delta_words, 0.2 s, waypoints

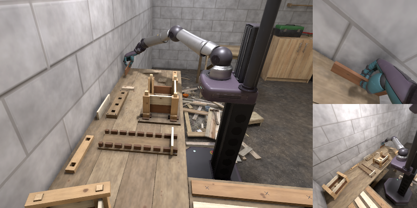R -220 536 1524, -14 99 2, -98 -14 15, 5, tips 14 36 125, 24 56 126, 6 57 125, -10 42 57, -22 41 52. Base. Camera 606, 1 51 86, 100 -3 0

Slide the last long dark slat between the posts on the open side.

R right 19 up 48 near 52 tipaway 0 close 5t502513496i498493497m500496498r499501499l501500500 B500500500
